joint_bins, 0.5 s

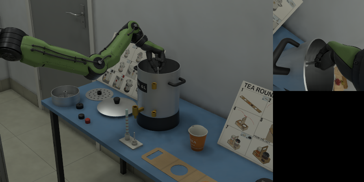R joints 38 53 66 -94 21, 448 -685 266, -41 -23 -88, 48 -88 0, 1, tips 15 37 124, 24 53 125, 6 54 125, -10 43 55. Torso joints 698. Base. Camera -1312 -847 1026, 89 13 -44, 14 -99 -1

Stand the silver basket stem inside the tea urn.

126 130 125 126 134 0 128 120 131 129 131 129 128 132 130 128 128 128 128 128 128 128
